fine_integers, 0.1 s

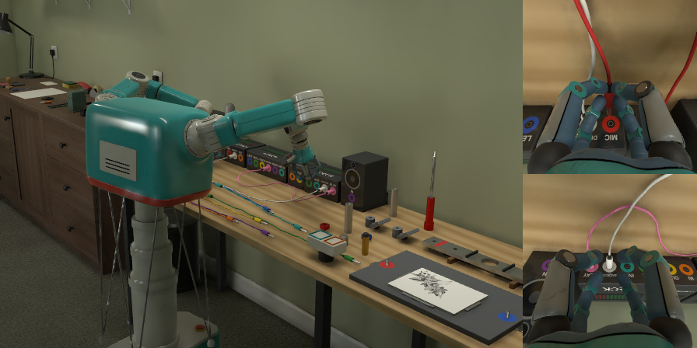R 435 -358 859, 33 -4 -94, 74 63 23, 28, tips 0 -20 123, 20 0 123, 0 21 123, -21 0 124. L 541 221 795, 23 -3 -97, -56 81 -16, 13, tips 0 11 122, 12 0 122, 0 -15 123, -14 0 123. Base. Camera -1397 -1715 1611, 72 62 -31, 65 -76 0
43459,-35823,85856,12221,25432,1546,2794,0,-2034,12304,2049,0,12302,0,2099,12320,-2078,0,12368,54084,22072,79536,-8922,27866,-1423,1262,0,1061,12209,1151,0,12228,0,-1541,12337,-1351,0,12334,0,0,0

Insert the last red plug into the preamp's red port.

43478,-35832,85843,12220,25429,1550,2830,0,-2021,12292,2071,0,12300,0,2074,12317,-2139,0,12377,55810,21894,79944,-9170,28165,-1112,0,0,158,11704,-313,0,11403,0,254,11339,465,0,11322,2,-1,1
